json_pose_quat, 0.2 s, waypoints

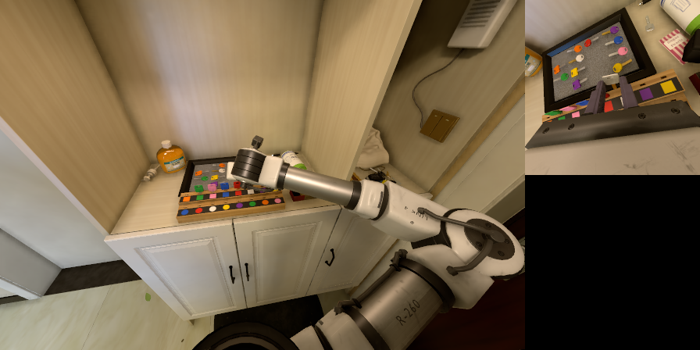R 716 -64 95, 74 -4 -68, -17 -98 -12, 26. Base. Head -12 38. Camera 254 -18 457, 77 -17 -61, -21 -98 0
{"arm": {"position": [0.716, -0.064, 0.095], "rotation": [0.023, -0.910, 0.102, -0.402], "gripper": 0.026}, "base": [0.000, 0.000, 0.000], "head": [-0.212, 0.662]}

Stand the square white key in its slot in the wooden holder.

{"arm": {"position": [0.705, -0.071, 0.093], "rotation": [0.000, -0.895, 0.041, -0.443], "gripper": 0.000}, "head": [-0.213, 0.662]}
